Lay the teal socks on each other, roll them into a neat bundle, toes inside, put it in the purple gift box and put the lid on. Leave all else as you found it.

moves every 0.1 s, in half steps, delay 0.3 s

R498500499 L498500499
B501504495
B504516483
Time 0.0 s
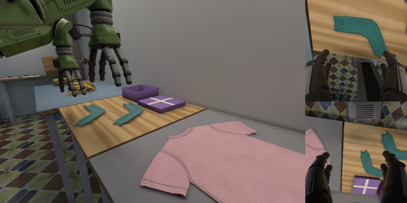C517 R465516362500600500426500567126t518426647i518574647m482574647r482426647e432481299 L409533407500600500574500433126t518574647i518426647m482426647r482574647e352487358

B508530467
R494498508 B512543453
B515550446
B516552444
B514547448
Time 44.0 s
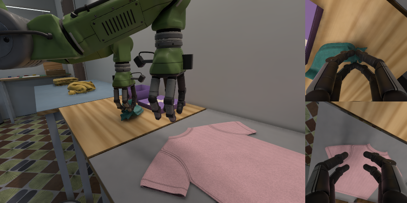C517 R508534335500600501544499590036t518474646i518526647m482526646r482474646e435492320 L470550393500600500462500408000t519505648i518490648m482495647r482503645e393489396

L508486525479500509500
L511488530474500512500
L513494532475500511500
L510502532478500507500
L508508531481498507500
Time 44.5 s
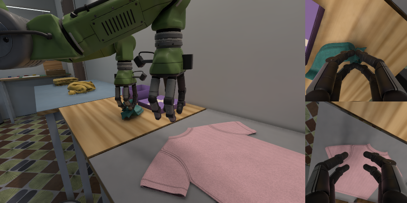C517 R508534335500600501544499590036t518474646i518526647m482526646r482474646e435492320 L471549395497600493462492408000t519505648i518490648m482494647r482503645e396487399

L508514528485500505500
L508516525490500502500
L503512515494500500500
hold
L497498500
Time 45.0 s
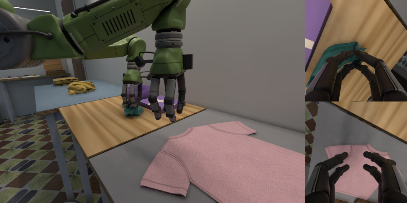C517 R508534335500600501544499590036t518474646i518526647m482526646r482474646e435492320 L474550403489596474464471411000t519505648i518490647m482494647r482503645e405483406

hold
hold
hold
L501504508497500500500
L504508517493500502500
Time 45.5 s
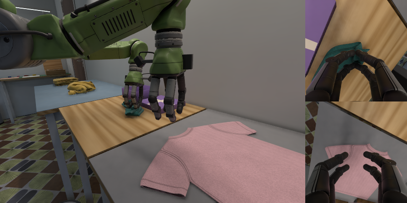C517 R508534335500600501544499590036t518474646i518526647m482526646r482474646e435492320 L475551404488595471464469412000t519505648i518490647m482494647r482503645e407483408

L507510519492500504500
L506510518492500504500i500548462m500545462r500459465
L503504515500500500500t499475483i500537475m500533475r500470478
L501498511508500496500t499499495i500510493m500506493r500497495
L501496508511500493500t499517499i500488499m500485499r500519501
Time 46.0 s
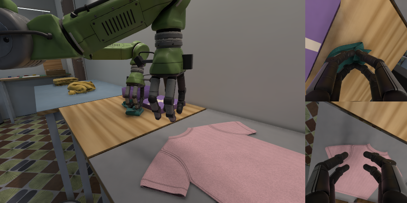C517 R508534335500600501544499590036t518474646i518526647m482526646r482474646e435492320 L476553407487594468464465413000t519505648i518490647m482494647r482503645e410481410

L499498507511500493500t499519499i500484499m500483499r500521502
L501498508512500495500t500519500i500480501m500484501
L501498508511500496500t500507500i500490501m500491501
L504496508512500495500i500498501
L500492506514500493500t500502501i500497501m500495501r500506501
